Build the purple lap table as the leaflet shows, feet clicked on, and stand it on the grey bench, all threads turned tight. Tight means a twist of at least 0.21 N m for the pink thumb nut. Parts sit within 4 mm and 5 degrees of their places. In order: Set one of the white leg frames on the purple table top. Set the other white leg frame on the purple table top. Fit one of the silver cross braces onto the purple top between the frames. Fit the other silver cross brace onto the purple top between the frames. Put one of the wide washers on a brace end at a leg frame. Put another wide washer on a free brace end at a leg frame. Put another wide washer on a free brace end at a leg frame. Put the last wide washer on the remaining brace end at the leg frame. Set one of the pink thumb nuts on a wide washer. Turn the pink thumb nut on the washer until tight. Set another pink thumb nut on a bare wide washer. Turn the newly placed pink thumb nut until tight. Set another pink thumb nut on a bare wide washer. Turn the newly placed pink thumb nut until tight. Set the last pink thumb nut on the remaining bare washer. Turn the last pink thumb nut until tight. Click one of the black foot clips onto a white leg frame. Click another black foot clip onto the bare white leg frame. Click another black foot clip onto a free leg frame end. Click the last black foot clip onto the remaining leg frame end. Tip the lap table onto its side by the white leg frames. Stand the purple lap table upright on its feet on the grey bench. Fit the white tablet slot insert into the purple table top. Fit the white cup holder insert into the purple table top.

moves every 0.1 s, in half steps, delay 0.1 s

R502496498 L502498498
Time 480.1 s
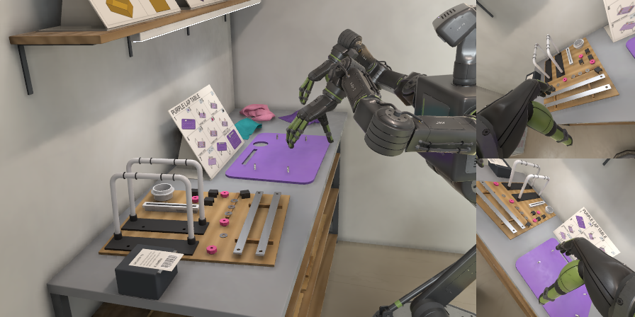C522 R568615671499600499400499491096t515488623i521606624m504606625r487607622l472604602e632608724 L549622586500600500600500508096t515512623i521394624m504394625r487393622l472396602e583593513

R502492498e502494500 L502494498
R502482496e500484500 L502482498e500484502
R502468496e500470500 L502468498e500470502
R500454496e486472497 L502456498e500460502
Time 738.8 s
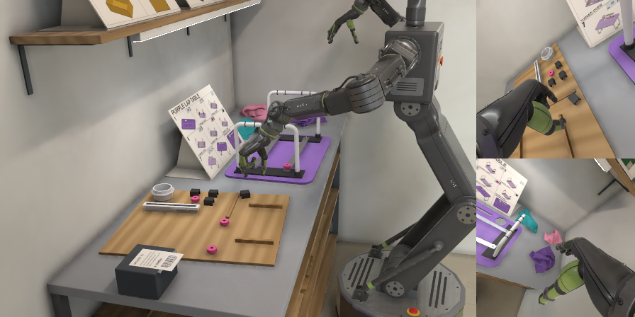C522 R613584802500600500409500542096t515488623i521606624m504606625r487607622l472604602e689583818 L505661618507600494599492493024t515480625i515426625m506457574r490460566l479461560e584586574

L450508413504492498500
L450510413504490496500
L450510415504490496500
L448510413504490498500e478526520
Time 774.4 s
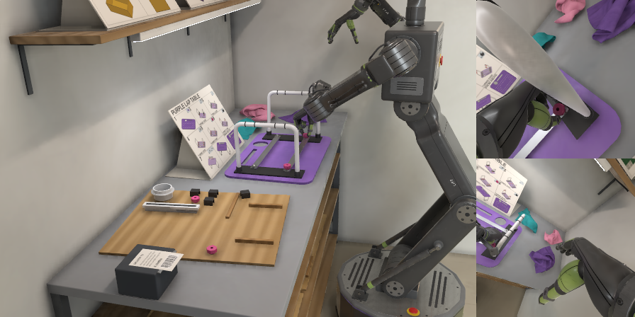C522 R613585802500600500409500542096t515488623i521606624m504606625r487607622l472604602e689583818 L569675762512599494582487444008t504468624i524435626m507456569r490458562l478459555e568622674

Lt503484498i500517495
Lt497498500i503504499
Lt496501501i503501500
Lt495503500i503499500
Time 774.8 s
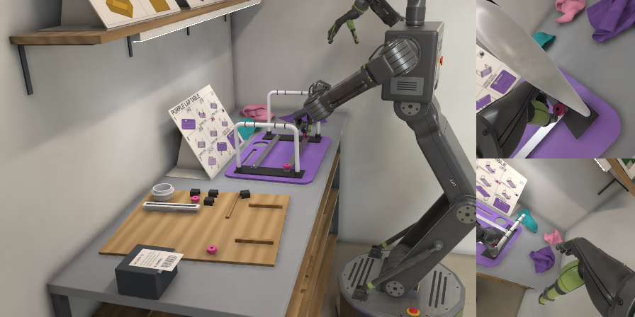C522 R613585802500600500409500542096t515488623i521606624m504606625r487607622l472604602e689583818 L569675762512599494582487444003t499465624i530438626m507456569r490458562l478459555e568622674

Lt498504500i501498500
Lt505507500i495494500
L502498498t512509500i488492500
Lt515508500i485493500
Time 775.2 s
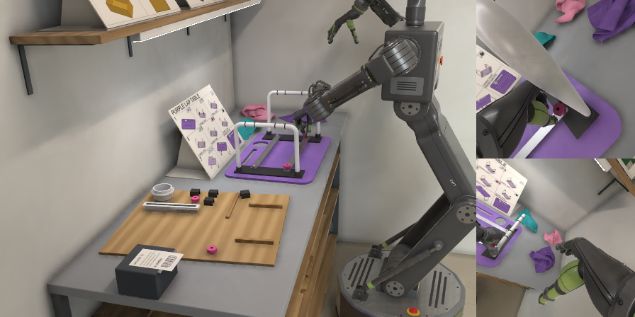C522 R613584802500600500409500542096t515488623i521606624m504606625r487607622l472604602e689583818 L569675762512599494582487444013t502472625i526433626m507456569r490458562l478459555e568622674

Lt512503499i489498499
Lt507495499i495506499
Lt503487498i499513498
Lt502485497i501516497
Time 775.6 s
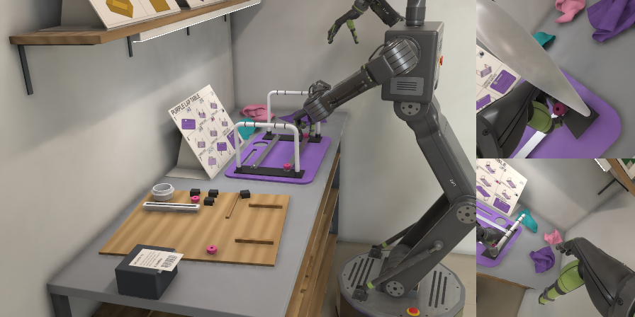C522 R613585802500600500409500542096t515488623i521606624m504606625r487607622l472604602e689583818 L569675762512599494582487444013t514472624i515433625m507456569r490458562l478459555e568622674

Lt498487497i502515496
Lt498487497i503515496
Lt497486497i504515496
Lt497485497i505515496
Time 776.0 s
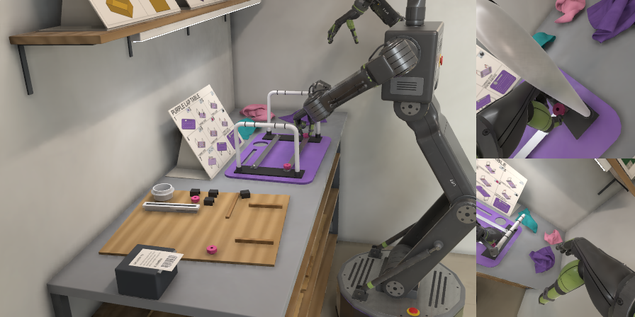C522 R613585802500600500409500542096t515488623i521606624m504606625r487607622l472604602e690583818 L569675762511599494582487444012t511471624i516434626m507456569r490458562l478459555e568622674

Lt497484497i505516496
Lt498484497i504517495
Lt500484498
Lt501484498i500517495
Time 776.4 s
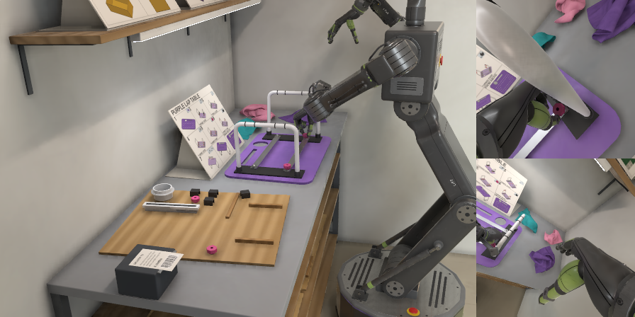C522 R613585802500600500409500542096t515488623i521606624m504606625r487607622l472604602e689583818 L569675762512599494582487444006t503467624i525436626m507456569r490458562l478459555e568622674

hold
Lt496499500i503503500
Lt495503500i504500500
Lt496504500i503499500
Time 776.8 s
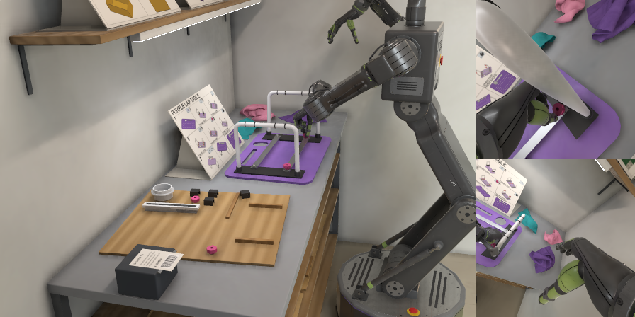C522 R613585802500600500409500542096t515488623i521606624m504606625r487607622l472604602e689583818 L569675762512599494582487444003t498465624i530438626m507456569r490458562l478459555e568622674

Lt502507500i498495500
Lt509509500i491492500
Lt515509500i486492500
Lt514505500i487496500
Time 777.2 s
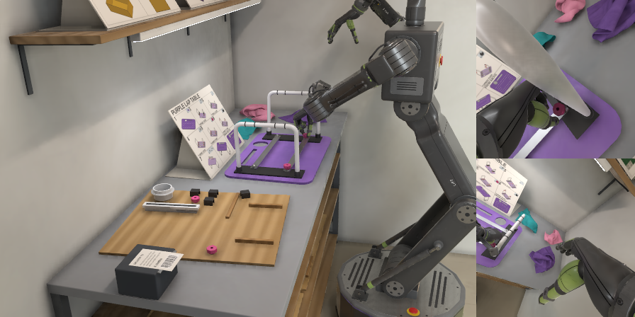C522 R613585802500600500409500542096t515488623i521606624m504606625r487607622l472604602e689583818 L569675762512599494582487444016t505474625i523431626m507456569r490458562l478459555e568622674

Lt509498499i492503499
Lt505490498i498511498
Lt502485497i501516497
Lt498486497i502516496
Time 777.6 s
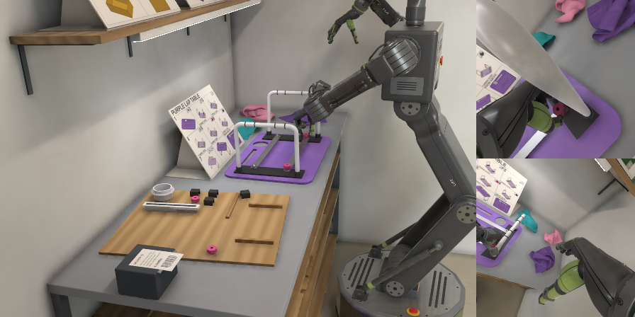C522 R613585802500600500409500542096t515488623i521606624m504606625r487607622l472604602e689583818 L569675762512599494582487444012t514472624i515433626m507456569r490458562l478459555e568622674

hold
Lt497487497i503515496
Lt497486497i504515496
Lt497485497i505516496
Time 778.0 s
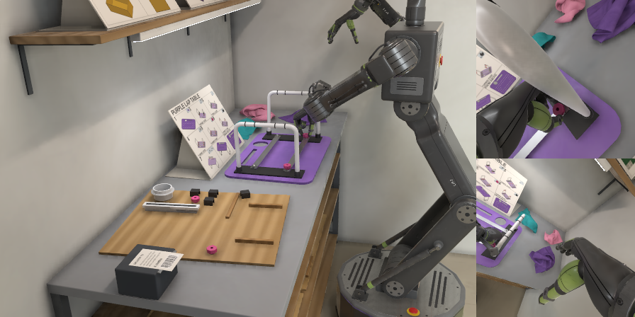C522 R613585802500600500409500542096t515488623i521606624m504606625r487607622l472604602e690583818 L569675762511599494582487444011t510471624i517433626m507456569r490458562l478459555e568622674

Lt498484497i505517495
Lt498483498
Lt500483498i501517495
Li499517495
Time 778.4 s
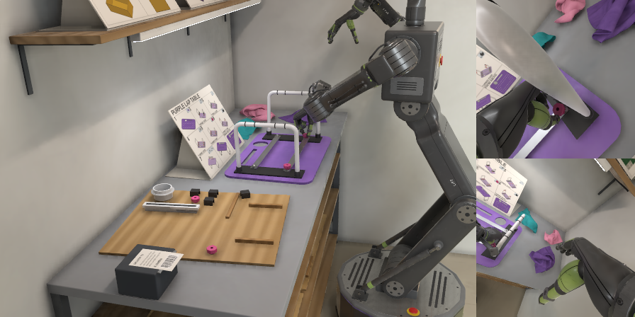C522 R613584802500600500409500542096t515488623i521606624m504606625r487607622l472604602e689583818 L569675762512599494582487444006t502466625i526436626m507456569r490458562l478459555e568622674

Lt497498500i503505500
Lt496502500i504501500
Lt496503500i504500500
Lt499505500i500497499
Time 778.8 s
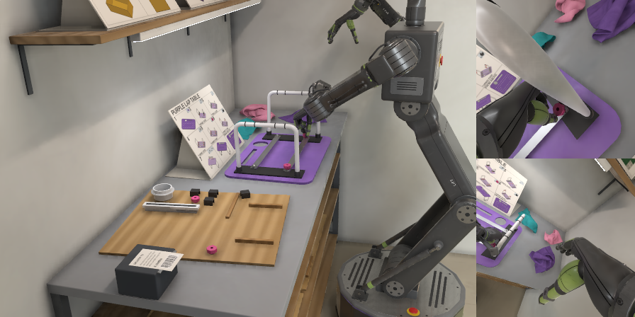C522 R613585802500600500409500542096t515488623i521606624m504606625r487607622l472604602e689583818 L569675762512599494582487444005t497467624i532438626m507456569r490458562l478459555e568622674

Lt506508500i493493499
Lt513509500i487492500
Lt515507500i485494500
L500498498t511501500i490500500
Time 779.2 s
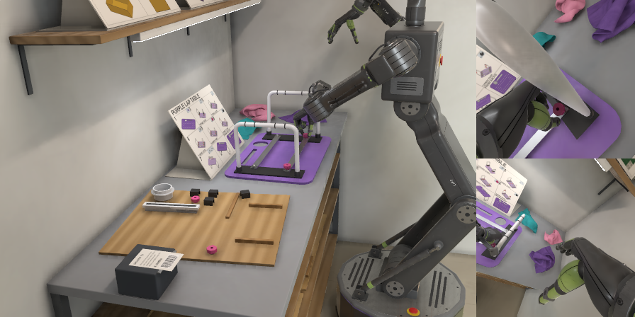C522 R613584802500600500409500542096t515488623i521606624m504606625r487607622l472604602e689583818 L569675762512599494582487444017t509475625i520430626m507456569r490458562l478459555e568622674

Lt506493499i496508499
Lt503486497i500514497
Lt502485497i502516497
Lt498486497
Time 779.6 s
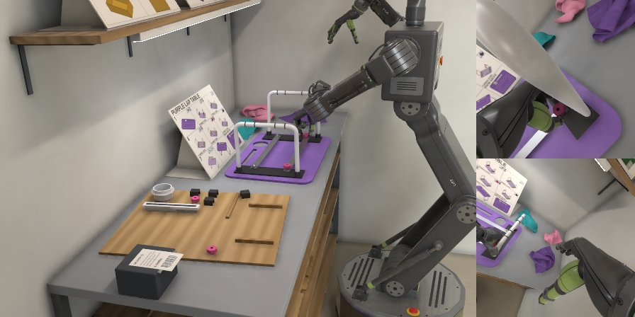C522 R613585802500600500409500542096t515488623i521606624m504606625r487607622l472604602e689583818 L569676762512599494582487444013t514472624i515433625m507456569r490458562l478459555e568622674

Li503515496
Lt497486497i504515496
Lt497485496
Lt497484497i504516496
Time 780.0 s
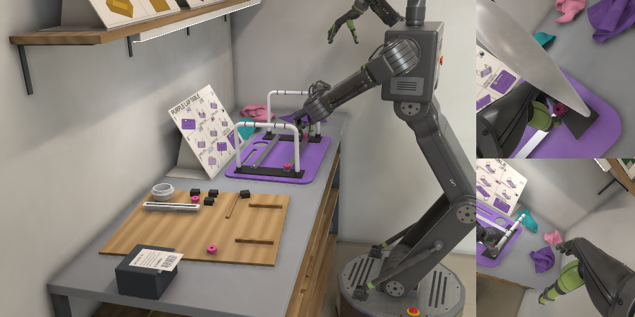C522 R613585802500600500409500542096t515488623i521606624m504606625r487607622l472604602e690583818 L569675762511599494582487444012t510471625i519434626m507456569r490458562l478459555e568622674

Lt498483497i504517495
Lt499482498
Li500518495
Lt503484498
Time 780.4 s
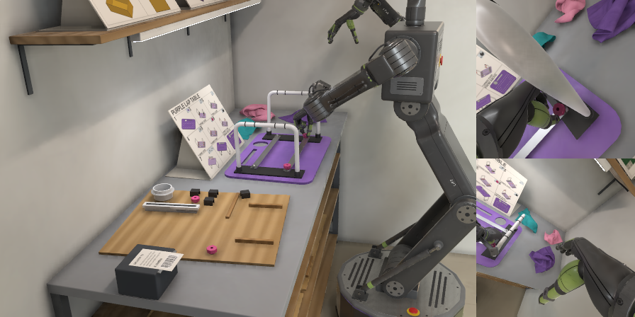C522 R613585802500600500409500542096t515488623i521606624m504606625r487607622l472604602e689583818 L569675762512599494582487444005t502466625i528437626m507456569r490458562l478459555e568622674

Lt496499500i503503500
Lt495502500i504500500
Lt497504500i502498499
Lt503507500i496495499
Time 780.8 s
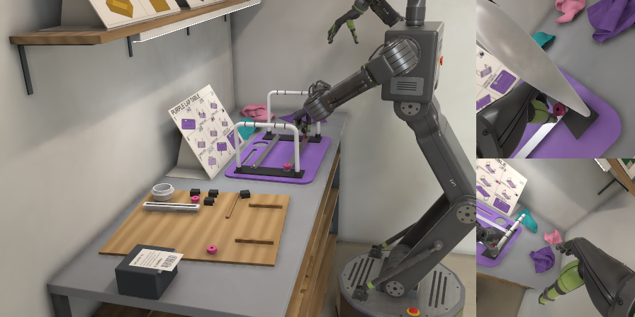C522 R613585802500600500409500542096t515488623i521606624m504606625r487607622l472604602e689583818 L569676762512599494582487444006t497467625i532438626m507456569r490458562l478459555e568622674

Lt511509500i490492500
Lt515508500i485493500
Lt513504499i488497500
Lt507496499i493504499
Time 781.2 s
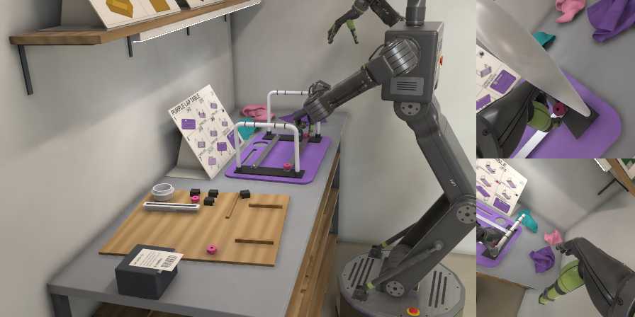C522 R613584802500600500409500542096t515488623i521606624m504606625r487607622l472604602e689583818 L569675762512599494582487444018t511475625i517430625m507456569r490458562l478459555e568622674

Lt504488498i499512498
Lt502485497i501516497
Lt499486497i502516497
Lt498486497i503515496
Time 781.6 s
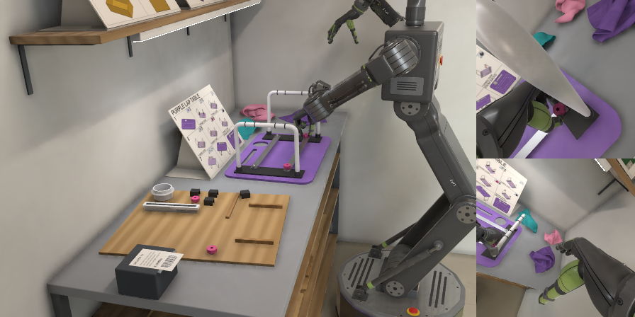C522 R613585802500600500409500542096t515488623i521606624m504606625r487607622l472604602e689583818 L569675762511599494582487444013t513472624i515433626m507456569r490458562l478459555e568622674

Lt498486497i504515496
Lt497485497i504516496
Lt497484497i504516496
Lt498483497i504517495
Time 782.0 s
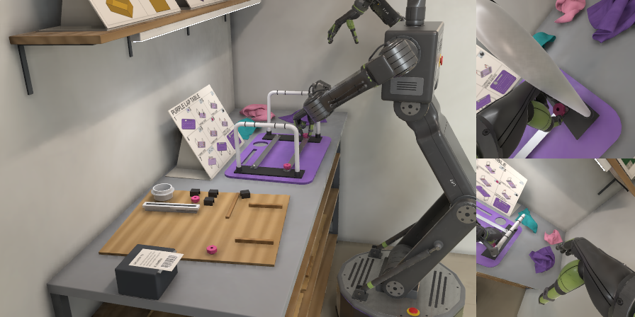C522 R613585802500600500409500542096t515488623i521606624m504606625r487607622l472604602e689583818 L569675762511599494582487444011t509471625i520433626m507456569r490458562l478459555e568622674

Lt499483497i503518495
Lt500482497i501518495
Lt502483498
Lt496498500i502504499
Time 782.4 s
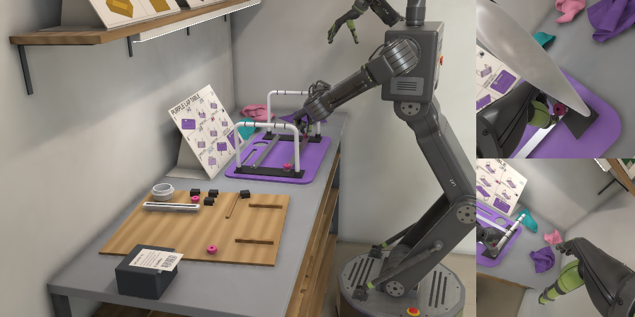C522 R613585802500600500409500542096t515488623i521606624m504606625r487607622l472604602e689583818 L569675762512599494582487444004t500465624i529438626m507456569r490458562l478459555e568622674

Lt496502500i503501499
Li503499499
Lt501505500i499497500
Lt508508500i492493500
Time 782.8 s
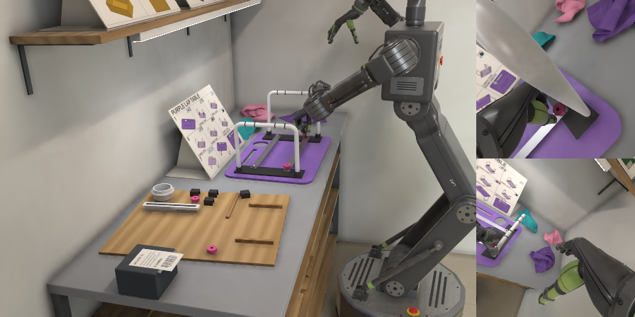C522 R613585802500600500409500542096t515488623i521606624m504606625r487607622l472604602e689583818 L569676762512599494582487444006t497468624i532437625m507456569r490458562l478459555e568622674

Lt514509500i486492500
Lt515507500i486494500
Lt510500500i491501500
Lt505491499i497510499
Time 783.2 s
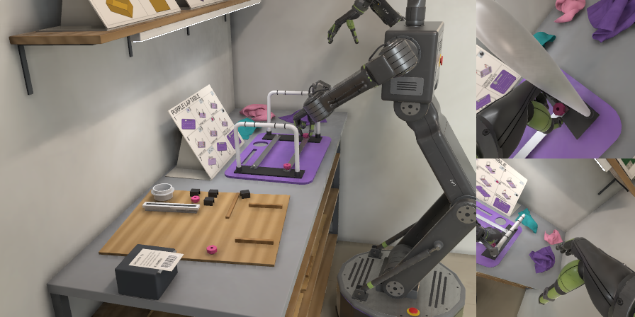C522 R613585802500600500409500542096t515488623i521606624m504606625r487607622l472604602e689583818 L569675762512599494582487444018t513476625i516429625m507456569r490458562l478459555e568622674

Lt502485497i500516497
Lt498485497i502516497
Li503515496
Lt498486497i504515496
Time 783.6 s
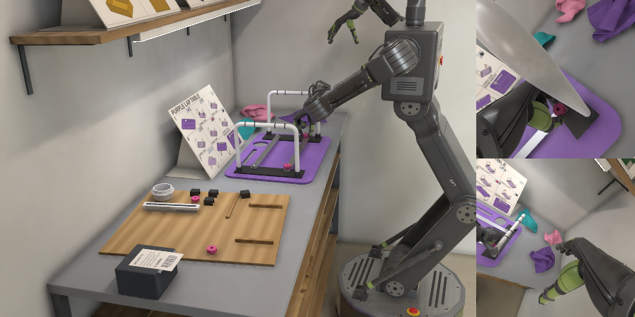C522 R613585802500600500409500542096t515488623i521606624m504606625r487607622l472604602e690583818 L569675762512599494582487444013t512472625i516433626m507456569r490458562l478459555e568622674

Lt498485497i504515496
Lt498484497i504516496
Lt499483497i504516496
Lt499483497i503517495
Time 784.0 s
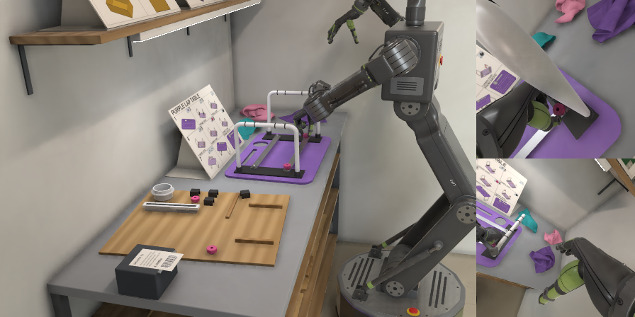C522 R613585802500600500409500542096t515488623i521606624m504606625r487607622l472604602e690583818 L569675762512599494582487444010t506470625i522435626m507456569r490458562l478459555e568622674

Lt501483497i501517495
Lt502484498i499517495
Lt497498500i503504499
Lt496501501i503501500
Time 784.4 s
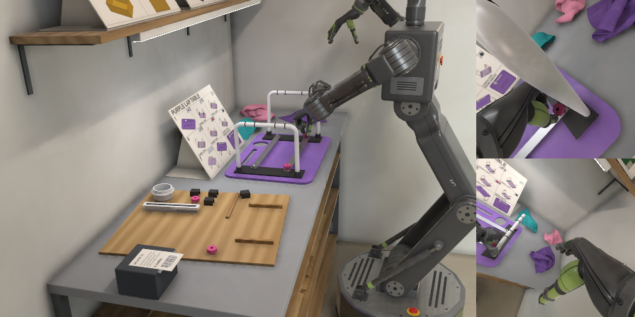C522 R613585802500600500409500542096t515488623i521606624m504606625r487607622l472604602e689583818 L569675762512599494582487444002t500465624i529439626m507456569r490458562l478459555e568622674

Lt496503500i504499500
Lt499504500i501497500
Lt505507500i495494500
L502498498t512509500i488492500
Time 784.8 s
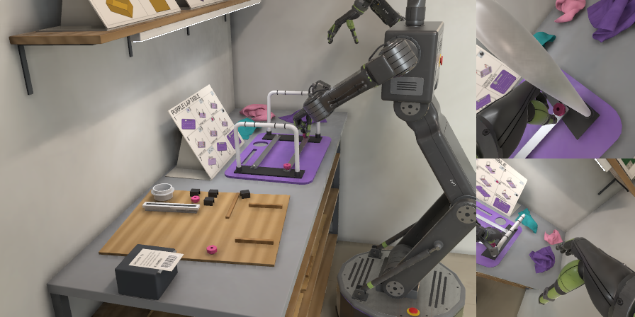C522 R613585802500600500409500542096t515488623i521606624m504606625r487607622l472604602e689583818 L569675762512599494582487444008t498469625i530436626m507456569r490458562l478459555e568622674

Lt515508500i485493500
Lt512503499i489498499
Lt507495499i495506499
Lt503487498i499513498
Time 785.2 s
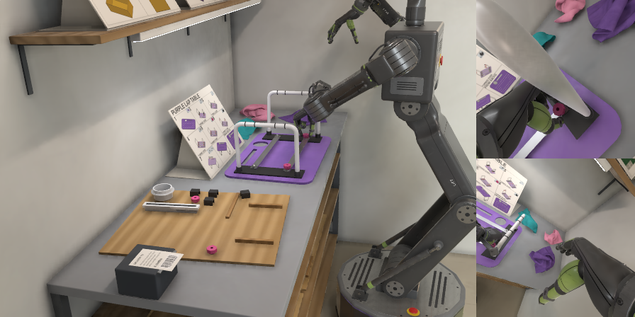C522 R613585802500600500409500542096t515488623i521606624m504606625r487607622l472604602e689583818 L569676762512599494582487444016t514474624i516431625m507456569r490458562l478459555e568622674

Lt502484497i501516497
Lt498487497i502515496
Lt497487497i503515496
Lt497486497i504515496
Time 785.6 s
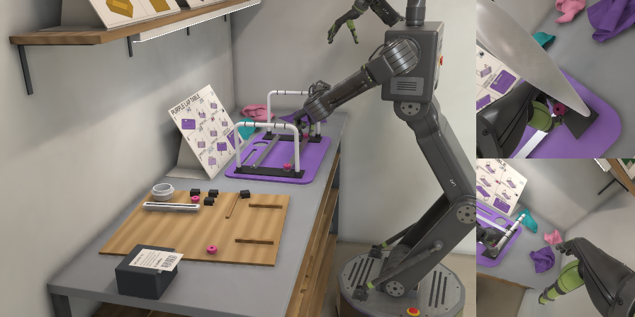C522 R613585802500600500409500542096t515488623i521606624m504606625r487607622l472604602e690583818 L569675762512599494582487444012t512471624i515434626m507456569r490458562l478459555e568622674

Lt497485497i505515496
Lt497484497i505516496
Lt498484497i504516495
Lt499483498i502517496
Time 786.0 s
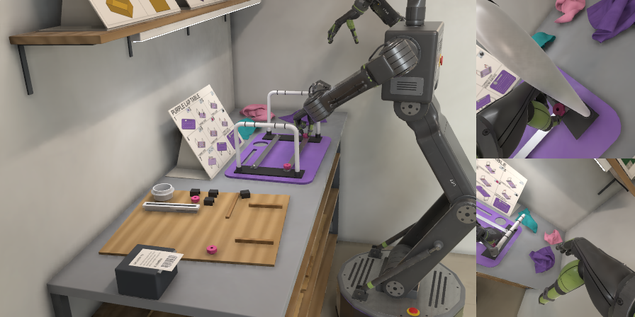C522 R613585802500600500409500542096t515488623i521606624m504606625r487607622l472604602e689583818 L569675762512599494582487444008t505468624i523435626m507456569r490458562l478459555e568622674

Li500517495
Lt503484498
Lt497500500i503502499
Lt496503500i505500500
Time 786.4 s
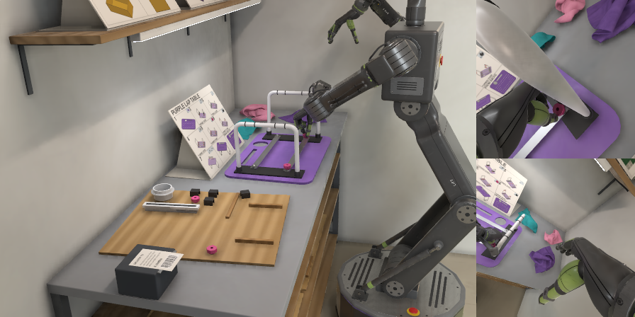C522 R613585802500600500409500542096t515488623i521606624m504606625r487607622l472604602e689583818 L569675762512599494582487444002t500464624i528439626m507456569r490458562l478459555e568622674

Lt497504500i504499500
Lt501506500i498495500
Lt509509500i491492500
Lt514509500i485492500
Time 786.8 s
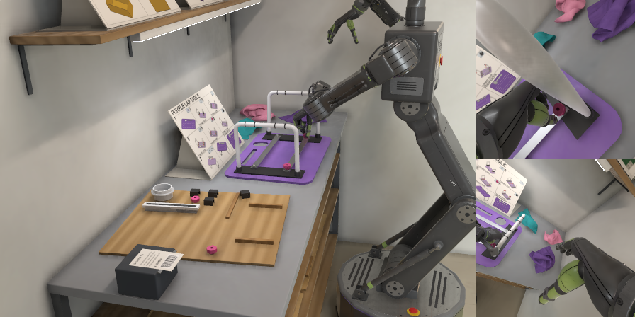C522 R613585802500600500409500542096t515488623i521606624m504606625r487607622l472604602e689583818 L569676762512599494582487444011t500470625i528434626m507456569r490458562l478459555e568622674

Lt514505500i487496500
Lt509498499i492503499
Lt505490498i498511498
Lt502485497i501515497
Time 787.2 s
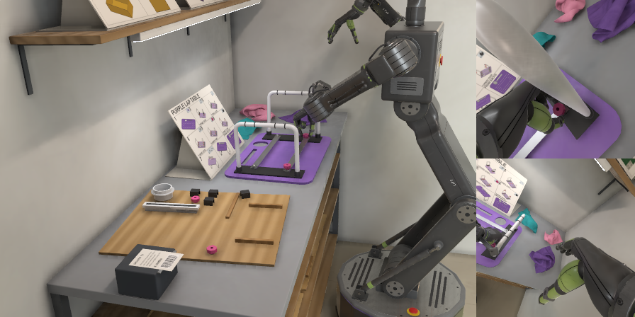C522 R613585802500600500409500542096t515488623i521606624m504606625r487607622l472604602e690583818 L569676762512599494582487444014t514473624i515432625m507456569r490458562l478459555e568622674

Lt498486497i502515496
hold
Lt497487497i503515496
Lt497486497i504515496
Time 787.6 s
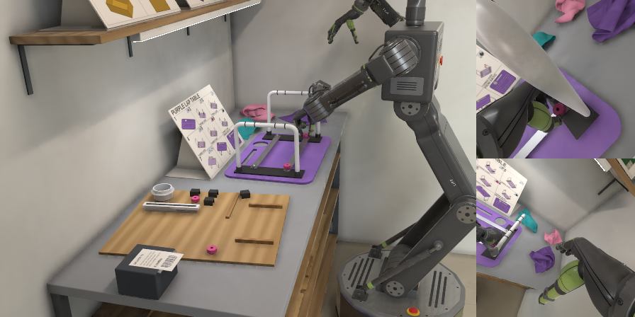C522 R613585802500600500409500542096t515488623i521606624m504606625r487607622l472604602e690583818 L569676762512599494582487444012t512471624i516433626m507456569r490458562l478459555e568622674

Lt497485497i505516496
Lt498484498i505516496
Lt499483498i503517496
Lt500483498i501517496
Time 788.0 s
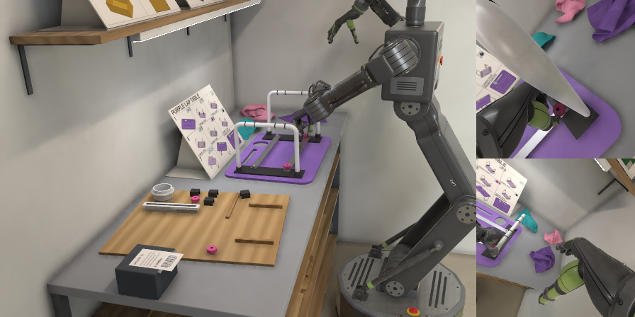C522 R613584802500600500409500542096t515488623i521606624m504606625r487607622l472604602e689583818 L569675762512599494582487444007t504468625i525436626m507456569r490458562l478459555e568622674

Lt502484498i499517496
L500500496t497498500i503504499
Lt496502500i504501499
Lt496503500i503499499
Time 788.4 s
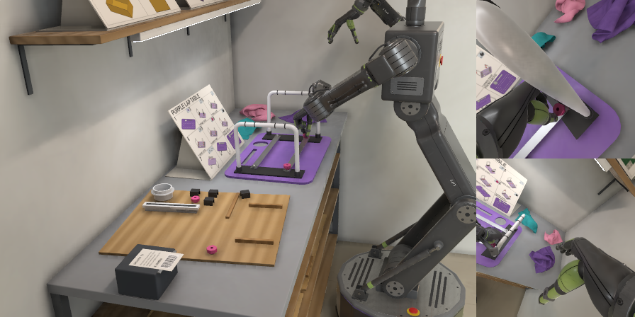C522 R613585802500600500409500542096t515488623i521606624m504606625r487607622l472604602e689583818 L569675762512599494582487444003t499465625i531439626m507456569r490458562l478459555e568622674

Lt500505500i500497500
Lt506508500i493493500
Lt513509500i487492500
Lt515508500i485494500
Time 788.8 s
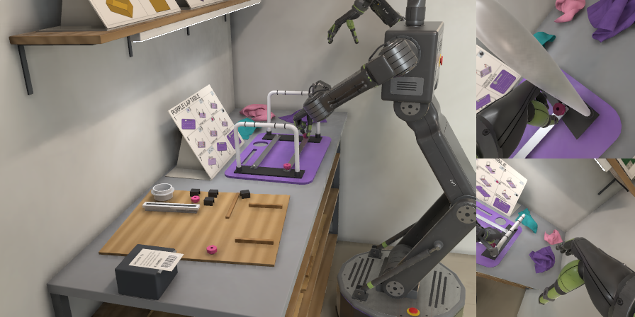C522 R613584802500600500409500542096t515488623i521606624m504606625r487607622l472604602e689583818 L569676762512599494582487444014t503472625i525432626m507456569r490458562l478459555e568622674

Lt511502499i490500499
Lt506493499i496508499
Lt503486497i500514497
Lt501485497i501516497
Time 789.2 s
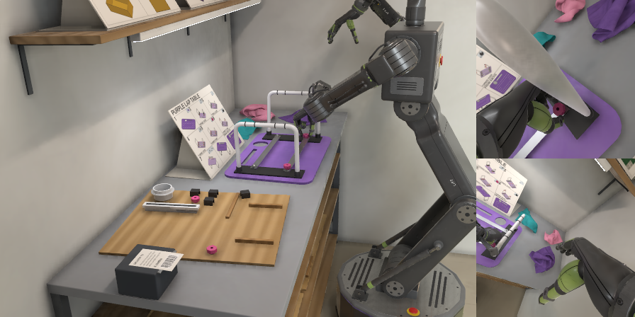C522 R613585802500600500409500542096t515488623i521606624m504606625r487607622l472604602e689583818 L569676762512599494582487444013t514472624i515432626m507456569r490458562l478459555e568622674

Lt498487497i502515496
Lt497487497i503515496
Lt497486497i504516496
Lt497485497i505516496
